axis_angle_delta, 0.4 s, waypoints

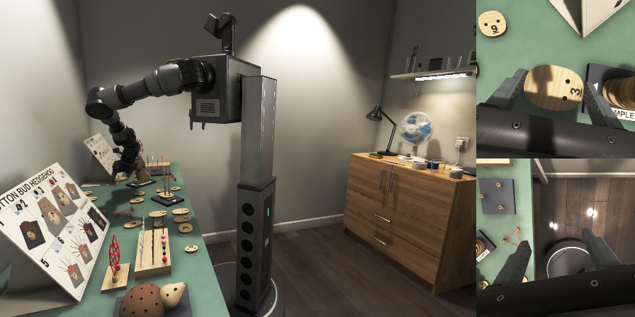R 443 -282 322, 21 -13 -97, -52 -86 0, 72. L 605 197 79, 59 -6 -81, -11 -99 -1, 79. Base. Camera -544 1042 480, 45 -87 -22, -89 -46 2

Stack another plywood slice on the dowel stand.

right position: -0.1 0.0 0.0; rotation: 0.64 -0.37 -0.67 0.5
left position: -7.6 0.1 4.6; rotation: -0.02 0.02 -1.00 35.2; gripper: 6.9
base: 0.0 0.0 -0.1
